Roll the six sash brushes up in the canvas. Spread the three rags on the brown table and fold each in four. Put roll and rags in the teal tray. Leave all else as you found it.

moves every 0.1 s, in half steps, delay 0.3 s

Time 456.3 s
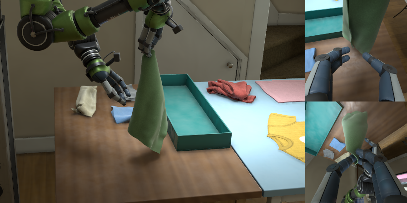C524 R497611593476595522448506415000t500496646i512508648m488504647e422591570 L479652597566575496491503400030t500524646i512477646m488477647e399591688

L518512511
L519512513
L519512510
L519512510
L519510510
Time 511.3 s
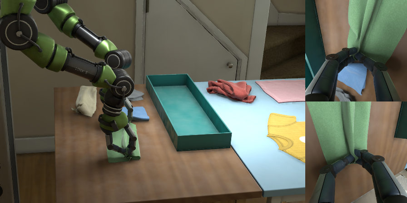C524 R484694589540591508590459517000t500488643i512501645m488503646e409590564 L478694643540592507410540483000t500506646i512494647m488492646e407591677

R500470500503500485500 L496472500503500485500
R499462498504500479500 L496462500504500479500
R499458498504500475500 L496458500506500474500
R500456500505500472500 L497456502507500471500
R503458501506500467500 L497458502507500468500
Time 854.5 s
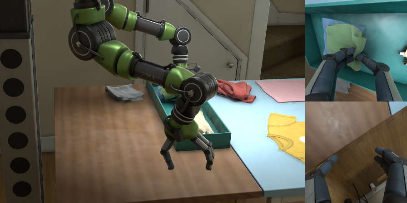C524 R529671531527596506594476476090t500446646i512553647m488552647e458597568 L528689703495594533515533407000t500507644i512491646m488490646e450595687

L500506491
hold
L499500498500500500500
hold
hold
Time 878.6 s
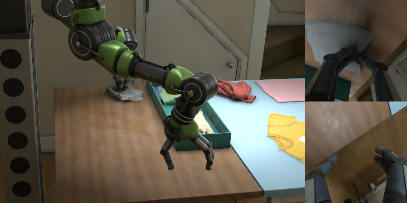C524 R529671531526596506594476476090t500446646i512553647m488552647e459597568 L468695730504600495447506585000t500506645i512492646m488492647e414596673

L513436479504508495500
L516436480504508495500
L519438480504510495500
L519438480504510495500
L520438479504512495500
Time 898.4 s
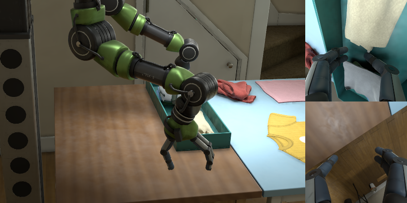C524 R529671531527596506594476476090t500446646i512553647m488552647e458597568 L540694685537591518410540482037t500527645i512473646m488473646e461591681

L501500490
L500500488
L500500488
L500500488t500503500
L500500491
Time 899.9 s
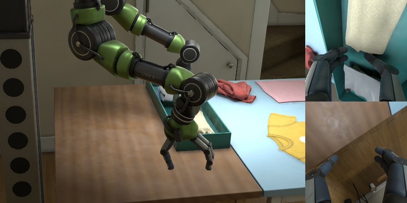C524 R529671531527596506594476476090t500446646i512553647m488552647e458597568 L541693680537591518410540482038t500528645i512473646m488473646e462591680

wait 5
L498500501
L496490509
L495478516
L494466517t500501500
L493460513t500499499
L493458508t500498499
L496458505
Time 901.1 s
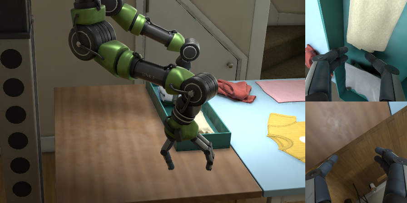C524 R529671531526596506594476476090t500446646i512553647m488552647e458597568 L541690682537591518410540482040t500530646i512473646m488473646e459592681

L496458505t500499500
L497456502
L495456503
L496458500
L496472500
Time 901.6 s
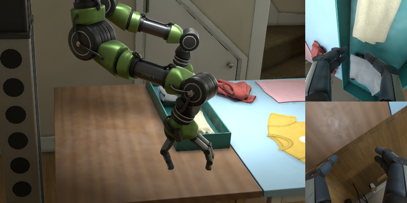C524 R529671531526596506594476476090t500446646i512553647m488552647e458597568 L540681684538591518410541482038t500528645i512473646m488473646e453594681

hold
hold
hold
L486486503499502498500t500505500i500495500m500495500
L466472505t500513500i500487500m500487500
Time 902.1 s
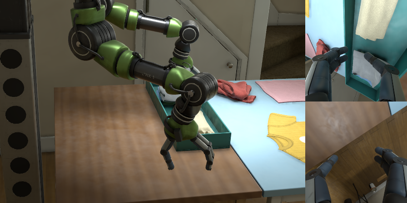C524 R529671531527596506594476476090t500446646i512553647m488552647e458597568 L539675683538591518410541482038t500528645i512473646m488473646e451595681

L436464509496502497500t500521500i500480500m500479500
L413466508495502498500t500525500i500475500m500475500
L395474509493502499500t500524500i500476500m500476500
L390480509493502499500
L389488510495502498500
L388494508496502500500i500497500
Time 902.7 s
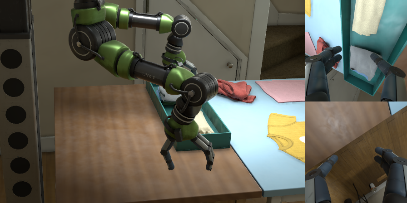C524 R529671531527596506594476476090t500446646i512553647m488552647e458597568 L528670684539591515411541482086t500553646i512449647m488449647e435597682

L388498508496502500500
L388502508497502502500
L388506506497502502500
L388508506497502502500
L389512507497502502500
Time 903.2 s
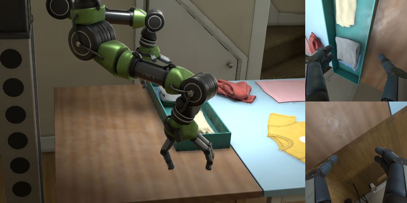C524 R529671531527596506594476476090t500446646i512553647m488552647e458597568 L504667686539591511410541482109t500564646i512437647m488438647e410596682

L391514506
L409514505497500504500
L430510503
L460506502
L480504502
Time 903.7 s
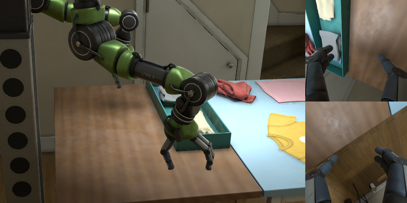C524 R529671531527596506594476476090t500446646i512553647m488552647e459597568 L479670687538592508409539483109t500564646i512437647m488438647e389589679

hold
hold
hold
hold
hold
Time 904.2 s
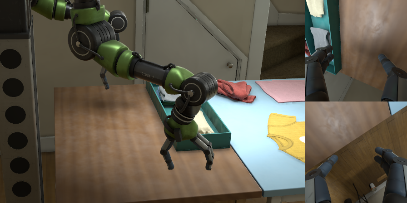C524 R529671531527596506594476476090t500446646i512553647m488552647e459597568 L472671688537593507409538482109t500564646i512437647m488438647e386587678

hold
hold
hold
hold
hold
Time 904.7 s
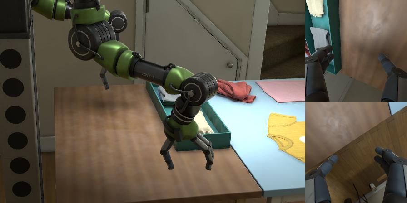C524 R529671531527596506594476476090t500446646i512553647m488552647e459597568 L472671688537593507409537482109t500564646i512437647m488438647e386587678

hold
hold
hold
hold
hold
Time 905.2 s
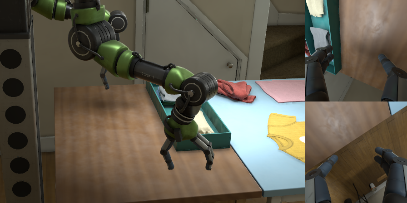C524 R529671531527596506594476476090t500446646i512553647m488552647e459597568 L472671688537593507409537482109t500564646i512437647m488438647e386587678

done
